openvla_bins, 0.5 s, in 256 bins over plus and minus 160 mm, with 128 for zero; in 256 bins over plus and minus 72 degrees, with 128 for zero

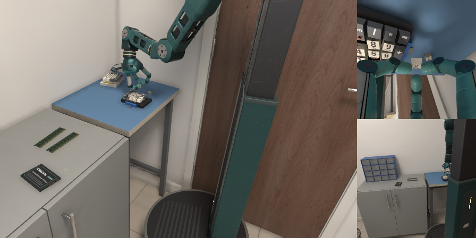R -180 -162 1345, 29 71 64, 51 -68 53, 15, tips 0 -17 137, 15 9 136, -11 6 134. Base. Camera 632, 9 -85 -52

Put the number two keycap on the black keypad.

128 160 86 106 161 139 1 128 128 128 128 128 128 128 128 128 128 128 128
